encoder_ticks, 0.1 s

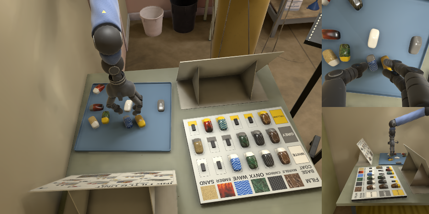R joints 95 68 -113 82 -71 5 12, 720 -700 81, 0 2 -100, -3 100 2, 40, tips 0 -32 176, 15 30 178, -15 30 178. Torso joints 847. Base. Camera 1343 -518 886, -61 -4 -79, 2 100 -6
3124,2821,760,2977,1236,2105,2187,40,0,-32,176,15,30,178,-15,30,178,847,0,0,2048

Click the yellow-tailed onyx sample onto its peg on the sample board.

3119,2836,763,2925,1234,2114,2128,40,0,-32,176,15,30,178,-15,31,178,847,0,0,2048
